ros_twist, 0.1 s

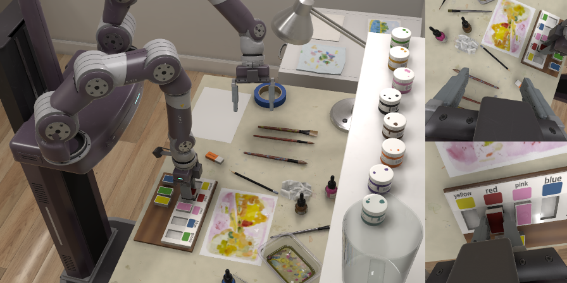R 321 -32 46, -1 0 -100, 4 -100 0, 27. L 474 172 235, 13 -51 -85, -97 -23 -1, 94. Base. Camera 853 -1153 1484, -26 66 -71, 95 30 -7

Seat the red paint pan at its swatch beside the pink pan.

right_twist: {linear: {x: 0.000, y: 0.000, z: 0.000}, angular: {x: 0.00, y: 0.00, z: 0.00}}
right_gripper: {position: 0.019}
left_twist: {linear: {x: 0.000, y: 0.000, z: 0.000}, angular: {x: 0.00, y: 0.00, z: 0.00}}
left_gripper: {position: 0.094}
cmd_vel: {linear: {x: 0.000, y: 0.000}, angular: {z: 0.00}}
